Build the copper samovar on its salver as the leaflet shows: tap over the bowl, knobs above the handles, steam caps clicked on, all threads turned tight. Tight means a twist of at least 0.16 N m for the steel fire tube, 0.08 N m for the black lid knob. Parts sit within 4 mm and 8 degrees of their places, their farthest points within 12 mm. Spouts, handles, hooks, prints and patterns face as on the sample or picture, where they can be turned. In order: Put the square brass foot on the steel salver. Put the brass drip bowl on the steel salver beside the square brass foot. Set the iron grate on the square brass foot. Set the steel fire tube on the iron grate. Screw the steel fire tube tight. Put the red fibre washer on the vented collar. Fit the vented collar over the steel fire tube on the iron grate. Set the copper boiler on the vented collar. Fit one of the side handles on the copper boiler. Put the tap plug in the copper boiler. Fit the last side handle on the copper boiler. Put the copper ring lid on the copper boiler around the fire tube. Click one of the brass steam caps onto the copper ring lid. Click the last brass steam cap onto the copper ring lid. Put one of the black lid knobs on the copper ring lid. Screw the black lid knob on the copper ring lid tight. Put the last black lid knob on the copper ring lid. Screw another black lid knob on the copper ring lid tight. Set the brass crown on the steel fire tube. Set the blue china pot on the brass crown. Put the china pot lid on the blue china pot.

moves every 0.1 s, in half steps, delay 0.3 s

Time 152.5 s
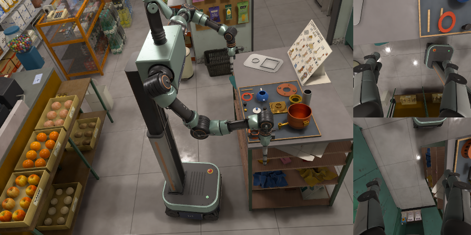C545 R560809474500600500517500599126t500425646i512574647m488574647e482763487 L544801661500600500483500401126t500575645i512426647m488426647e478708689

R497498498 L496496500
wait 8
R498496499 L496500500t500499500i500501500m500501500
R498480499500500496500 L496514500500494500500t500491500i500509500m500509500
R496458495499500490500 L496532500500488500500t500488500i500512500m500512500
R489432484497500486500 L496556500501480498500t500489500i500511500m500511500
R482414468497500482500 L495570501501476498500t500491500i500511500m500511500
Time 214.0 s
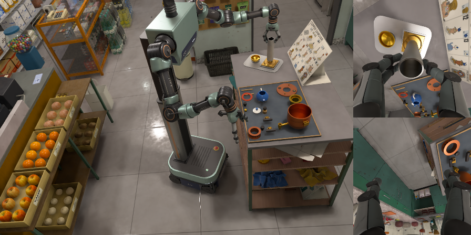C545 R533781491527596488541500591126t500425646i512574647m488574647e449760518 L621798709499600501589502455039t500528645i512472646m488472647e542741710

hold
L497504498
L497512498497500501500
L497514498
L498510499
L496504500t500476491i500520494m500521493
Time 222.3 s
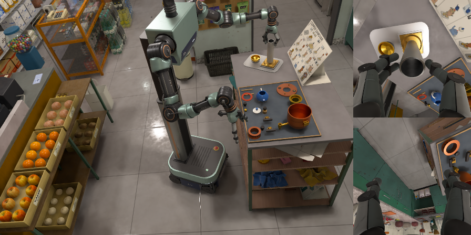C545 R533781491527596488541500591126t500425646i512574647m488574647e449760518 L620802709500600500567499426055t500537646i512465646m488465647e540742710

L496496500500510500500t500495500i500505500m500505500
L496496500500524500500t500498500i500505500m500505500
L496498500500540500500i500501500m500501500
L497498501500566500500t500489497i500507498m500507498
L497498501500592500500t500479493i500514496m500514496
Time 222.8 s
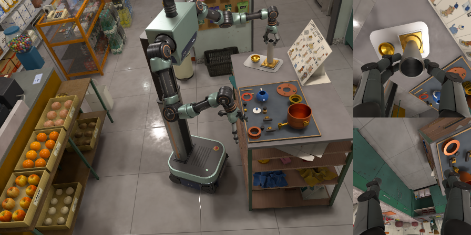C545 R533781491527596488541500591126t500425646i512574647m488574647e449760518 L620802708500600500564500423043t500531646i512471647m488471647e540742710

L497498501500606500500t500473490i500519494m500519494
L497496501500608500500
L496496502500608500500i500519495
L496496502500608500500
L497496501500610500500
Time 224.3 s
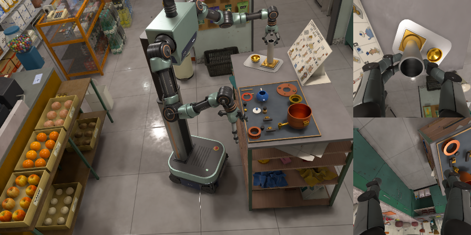C545 R533781491527596488541500591126t500425646i512574647m488574647e449760518 L620803709500600500404500526039t500528645i512472646m488473646e540742710

L497496501500608500500
L496496500500610500500
L497496498501610498500
L496496500501608498500
L496496500500610500500
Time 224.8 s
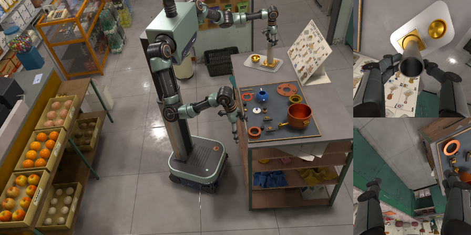C545 R533781491527596488541500591126t500425646i512574647m488574647e449760518 L620803709500600500477500597039t500528645i512472646m488473646e540742710

L496496500502608501500
L497496498501610498500
L497496498501608498500
L496496500500602500500
L496496500500566500500
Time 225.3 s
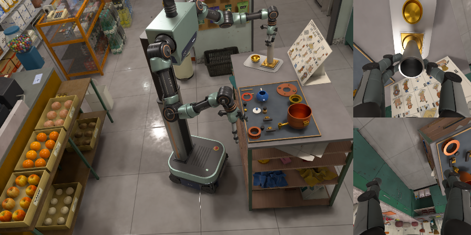C545 R533781491527596488541500591126t500425646i512574647m488574647e449760518 L620803709500600500569500572039t500528645i512472646m488473646e540742710

hold
hold
hold
Lt500487497i500510498m500510498
L497496501500498500500t500501500i500501500m500501500
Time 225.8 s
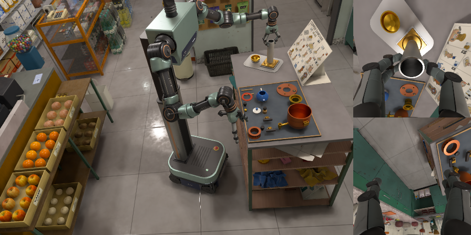C545 R533781491527596488541500591126t500425646i512574647m488574647e448760518 L620803708500600500599500513039t500528645i512472646m488473646e540742710

L497496501500494500500t500501500i500499500m500499500
L497496501501488498500t500502500i500497500m500497500
L497498501501478498500t500503500i500496500m500496500
L497498501500462500500t500506500i500494500m500494500
L496498500500434500500
L496496500500408500500
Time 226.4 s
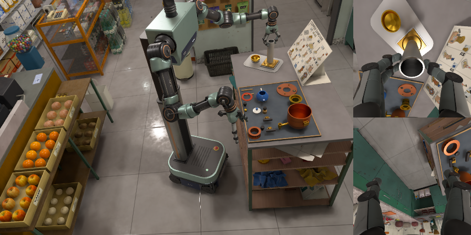C545 R533781491527596488541500591126t500425646i512574647m488574647e449760518 L620803709500600500598500520044t500531645i512470647m488470647e540742710

L497496501500396500500t500501500
L497498501500394500500
L496498500500394500500
L496498500500394500500
L497498501500394500500
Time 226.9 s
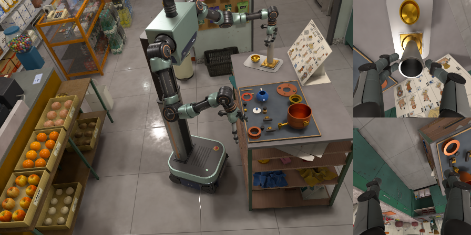C545 R533781491527596488541500591126t500425646i512574647m488574647e449760518 L620803709500600500560500580054t500537645i512465647m488465647e540742710

L496498500500390500500
L496496500500390500500
L496496500501392498500
L498498499501394498500
L498498499500394500500
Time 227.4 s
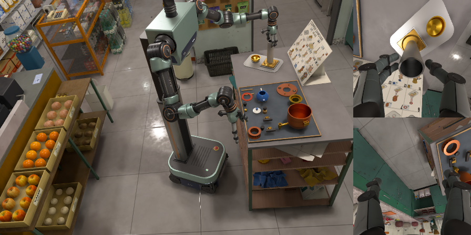C545 R533781491527596488541500591126t500425646i512574647m488574647e449760518 L620803709499600500477500597055t500537645i512465647m488465647e540742710

L497498498498394499500
L496496500500392500500
L497496501500392500500
L497498501500392500500
L497498498500392500500
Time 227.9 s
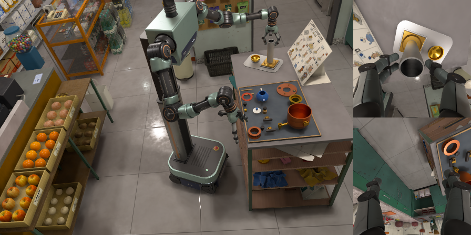C545 R533781491527596488541500591126t500425646i512574647m488574647e449760518 L620803709500600500404500527055t500537645i512465647m488465647e540742710

L497498498500394500500
L498498499501392498500
L497498501501394498500
L497496501500392500500
L497496501500392500500
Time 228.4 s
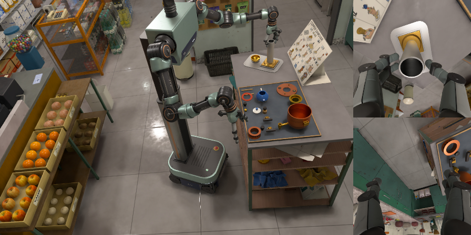C545 R533781491527596488541500591126t500425646i512574647m488574647e449760518 L620803708499600500424499435055t500537645i512465647m488465647e540742710

L498498499500394500500
L497498498500392500500
L497498501501394498500
L497496501501398498500
L497496501500434500500
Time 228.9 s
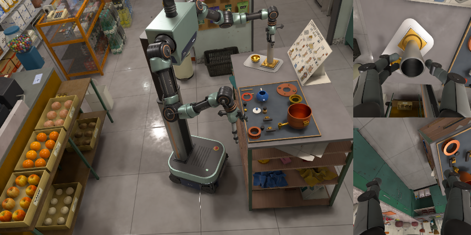C545 R533781491527596488541500591126t500425646i512574647m488574647e449760518 L620803709500600500510500400055t500537645i512465647m488465647e540742710

hold
L496498500500496500500
hold
hold
Lt500496500i500504500m500504500
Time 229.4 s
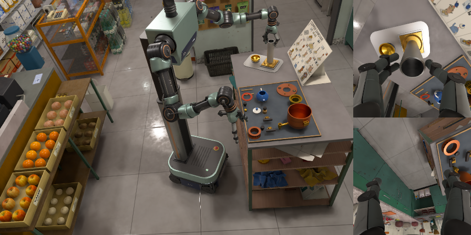C545 R533781491527596488541500591126t500425646i512574647m488574647e449760518 L620803709500600500563500423055t500537645i512465647m488465647e540742710

L497496501500504500500t500495500i500505500m500505500
L497496501500506500500t500495500i500505500m500505500
L498496499500512500500t500495500i500505500m500505500
L498498499500524500500t500500501i500505500m500505500
L497498501500538500500t500501500i500505500m500505500
L496498500498566499500i500505500m500501500
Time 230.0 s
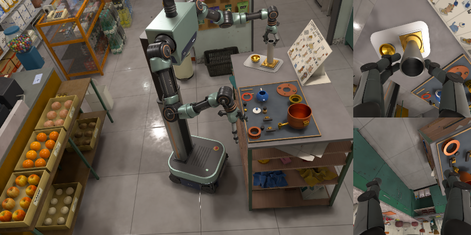C545 R533781491527596488541500591126t500425646i512574647m488574647e449760518 L620802709500600500561500421046t500533645i512469647m488469647e540742710

L497498501498592499500t500489497i500506498m500506498
L498498499501604498500t500479494i500513496m500513496
L498498499501608498500t500472491i500519494m500518494
L498496499500610500500
L500496500500608500500i500520494m500518495
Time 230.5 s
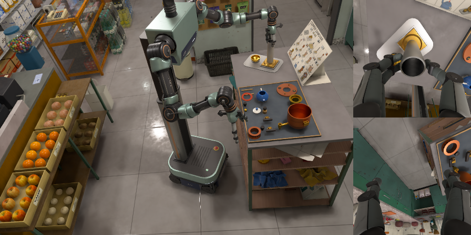C545 R533781491527596488541500591126t500425646i512574647m488574647e449760518 L620803709500600499510499400042t500532645i512473647m488473646e540742710

L500496500500608500500
L498496499500608500500
L498496499500608500500
L498496499500606500500
L498496499500608500500
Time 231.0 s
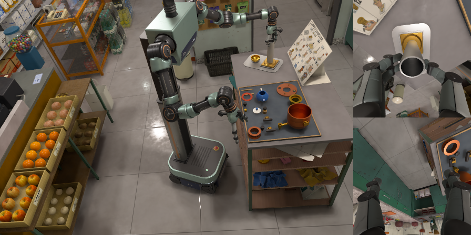C545 R533781491527596488541500591126t500425646i512574647m488574647e449760518 L620803709500600500422500437039t500530645i512473646m488474646e541742710

L497496498500608500500
L497496498500608500500
L497496498500606500500
L497496498500606500500
L497496498500606500500
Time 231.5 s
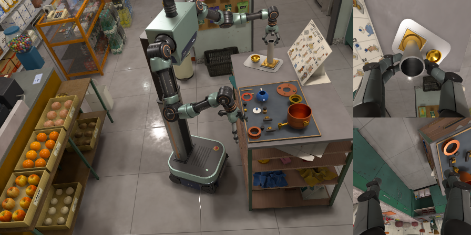C545 R533781491527596488541500591126t500425646i512574647m488574647e449760518 L620803709500600500404499529039t500530645i512473646m488474646e541742710

L497496498500610500500
L495496497500608500500
L494496499500606500500
L496496500500606500500
L496496500500608500500
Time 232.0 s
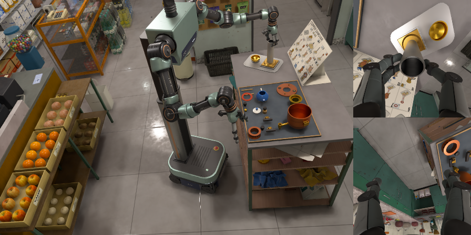C545 R533781491527596488541500591126t500425646i512574647m488574647e449760518 L621803709500600500470500595039t500530645i512473646m488474646e541742710

L496496500500610500500
L496496500500606500500
L495496501500606500500
L495496501501608498500
L495496501501602498500
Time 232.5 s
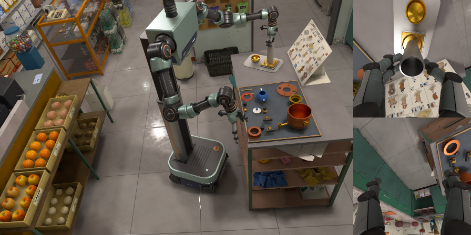C545 R533781491527596488541500591126t500425646i512574647m488574647e449760518 L621803708500600500561500579039t500530645i512473646m488474646e540742710

L496496500500564500500
L497496501
hold
L497496501501500498500
hold
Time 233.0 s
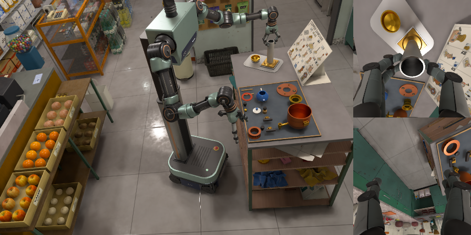C545 R533781491527596488541500591126t500425646i512574647m488574647e448760518 L620803708500600500599500514039t500530645i512473646m488474646e540742710

hold
L496496502500498500500t500481494i500516495m500514496
Lt500493499i500505499m500505499
L497496501500494500500t500501500i500499500m500499500
L497496501500488500500t500502500i500498500m500498500
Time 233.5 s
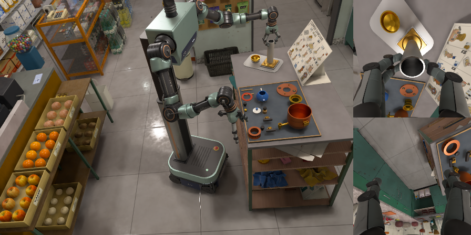C545 R533781491527596488541500591126t500425646i512574647m488574647e449760518 L620803708500600500599500514039t500530645i512473646m488474646e540742710

L496498502500476500500t500503500i500497500m500497500
L496498502500462500500t500504500i500496500m500496500
L497498501500434500500t500505500i500494500m500493500
L498498499500408500500t500503500
L497498498500396500500m500496500
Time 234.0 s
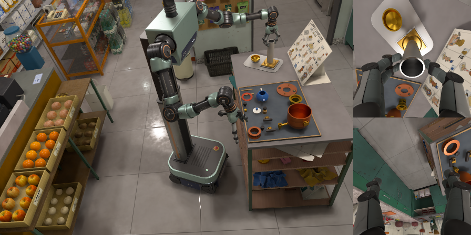C545 R533781491527596488541500591126t500425646i512574647m488574647e449760518 L620803709500600500596500527046t500533645i512470647m488471647e540742710

L497496498500392500500
L497496501500394500500
L496496502500390500500
L496498502500392500500
L497498501500394500500
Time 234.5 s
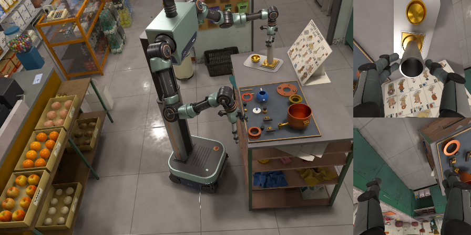C545 R533781491527596488541500591126t500425646i512574647m488574647e449760518 L620803709500600500544500590055t500536645i512465647m488465646e540742710

L498498499500392500500
L496498500500392500500
L496498500500394500500
L496498500500394500500
L496498500501394498500
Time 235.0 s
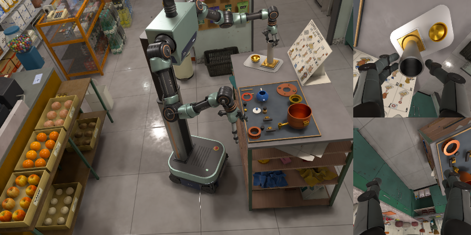C545 R533781491527596488541500591126t500425646i512574647m488574647e449760518 L620803709499600500450500586055t500536645i512465647m488465646e541742710

L496498500501392498500
L497496501500394500500
L496496500500392500500
L497498498500392500500
L497498498500394500500
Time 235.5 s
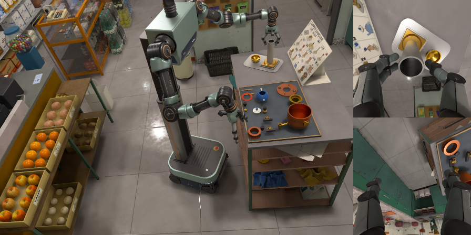C545 R533781491527596488541500591126t500425646i512574647m488574647e449760518 L620803709500600500400500508055t500536645i512465647m488465646e540742710

L498498499500394500500
L497498501500390500500
L497498501501392498500
L497498501501392498500
L498498499500392500500
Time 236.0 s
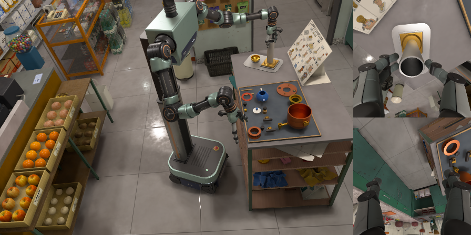C545 R533781491527596488541500591126t500425646i512574647m488574647e449760518 L620803709499600500438499422055t500536645i512465647m488465646e540742710

L497496498500390500500
L497496498500394500500
L497498501500400500500
L497498501500434500500
hold
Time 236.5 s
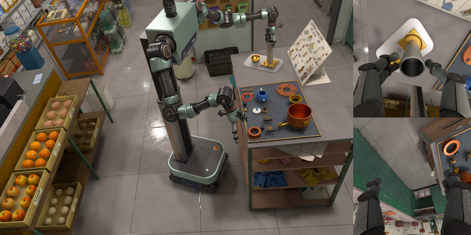C545 R533781491527596488541500591126t500425646i512574647m488574647e449760518 L620803709500600500530500405055t500536645i512465647m488465646e540742710

hold
hold
Lt500495500i500505500m500505500
L497496501501502498500
L497496501501506498500t500495500i500505500m500505500
L497496501500512500500t500495500i500505500m500505500
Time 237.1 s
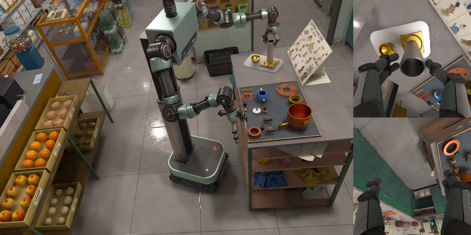C545 R533781491527596488541500591126t500425646i512574647m488574647e449760518 L620803709500600500564500423055t500536645i512465647m488465646e540742710

L497498501500524500500t500501500i500505500m500505500
L496498500500538500500t500501500i500505500m500505500
L496498500500562500500t500501500i500505500m500501500
L497496501500586500500t500493498i500503499m500503499
L498496499500598500500t500483495i500509497m500510497
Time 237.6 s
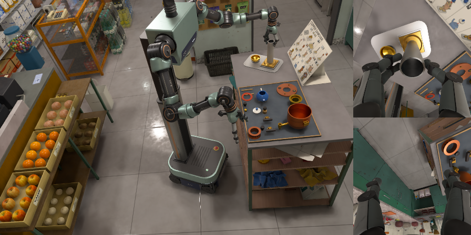C545 R533781491527596488541500591126t500425646i512574647m488574647e449760518 L620803709500600500553500415044t500533646i512472647m488472647e540742710

L498498499500598500500t500474492i500516495m500516495
L498498499500598500500t500474491i500518494m500518494
L498496499500600500500i500519495
L497496501498598499500t500475492i500519494m500519495
L498496499498598499500
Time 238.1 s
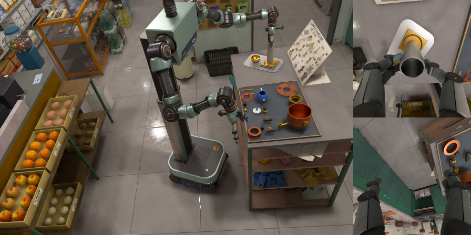C545 R533781491527596488541500591126t500425646i512574647m488574647e449760518 L620803709500600500477500403040t500530645i512473646m488474646e540742710

L498496499500598500500
L498496499500600500500
L497496498500598500500
L497496498500598500500
L497496498500600500500
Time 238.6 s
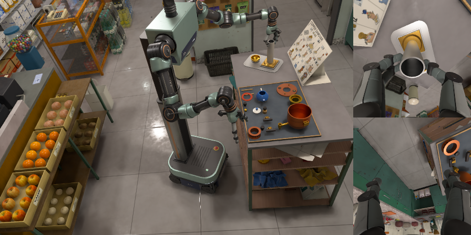C545 R533781491527596488541500591126t500425646i512574647m488574647e449760518 L620803709500600500409500458039t500530645i512473646m488474646e540742710

L497496498500596500500
L497496498500578500500
L497496498500556500500
L497496498500544500500
L497496498500544500500
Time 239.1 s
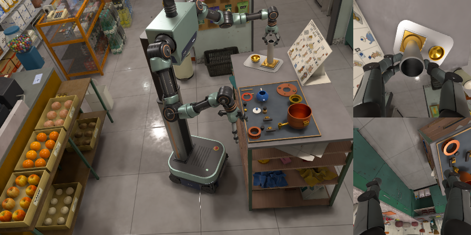C545 R533781491527596488541500591126t500425646i512574647m488574647e449760518 L620803709500600500406500535039t500530645i512473646m488474646e540742710

L497496498500544500500
L497496498500542500500
L495496497500542500500
L495496497502542501500
L496496500502542501500
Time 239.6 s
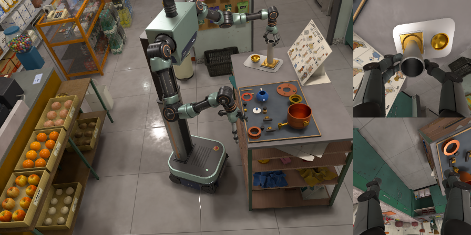C545 R533781491527596488541500591126t500425646i512574647m488574647e449760518 L620803709500600500434500575039t500530645i512473646m488474646e540742710

L496496500500544500500
L496496500500542500500
L496496500500540500500
L496496500500532500500
L496496500500492500500
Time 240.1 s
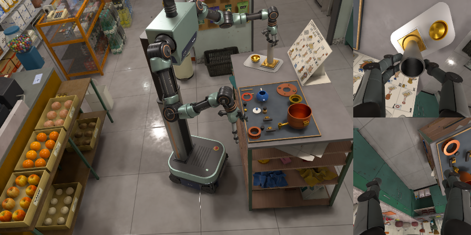C545 R533781491527596488541500591126t500425646i512574647m488574647e449760518 L620803708500600500467500594039t500530645i512473646m488474646e540742710

hold
hold
hold
hold
Lt500483495i500514496m500514496
